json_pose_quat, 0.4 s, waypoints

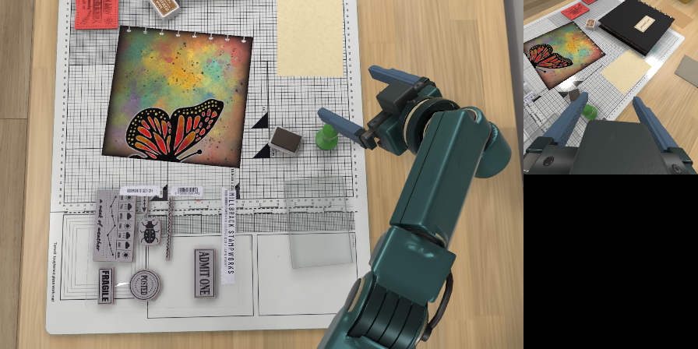R 387 234 853, 7 64 -77, 99 -10 0, 80. Camera 130 156 1593, 13 12 -98, 69 -72 0
{"arm": {"position": [0.387, 0.234, 0.853], "rotation": [0.228, -0.698, -0.630, -0.254], "gripper": 0.080}}

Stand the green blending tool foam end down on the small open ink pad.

{"arm": {"position": [0.341, 0.214, 0.853], "rotation": [0.240, -0.664, -0.665, -0.243]}}
